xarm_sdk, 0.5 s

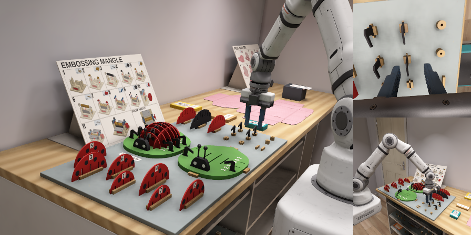R 444 -386 77, -1 0 -100, -100 -2 1, 39. Base. Camera -6 884 459, 50 -82 -28, -83 -54 10
arm.set_servo_cartesian([444.1, -385.6, 77.3, 179.6, 0.0, -89.1])
arm.set_gripper_position(302)
base.move(0.0, 0.0, 0.0)

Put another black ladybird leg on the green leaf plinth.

arm.set_servo_cartesian([451.1, -384.7, 65.3, 179.6, -0.1, -89.2])
arm.set_gripper_position(148)
base.move(-0.1, 0.0, 0.0)
